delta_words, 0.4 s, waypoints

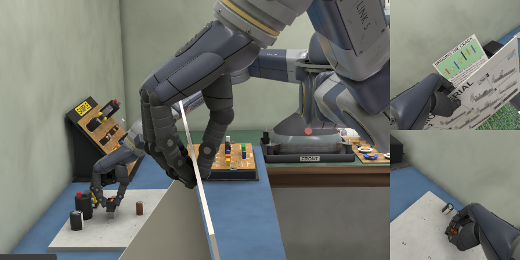R -215 461 1286, -6 100 0, -100 -6 6, 13, tips 15 31 124, 23 59 126, 6 59 125, -10 40 59, -21 40 53. L -6 154 520, 6 99 8, 100 -5 -7, 0, tips 15 -39 123, 22 -52 125, 3 -50 124, -13 -48 122, -28 -50 109. Base. Camera 531, -1 22 97, 100 3 0

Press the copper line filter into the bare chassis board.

R right 56 up 42 away 84 tipaway 0 close 12t503523491i498486495m500489495r500501497l500501498 L right 1 up 1 away 1t500467482i497525485m502509495r502504498l500500500 B500500500
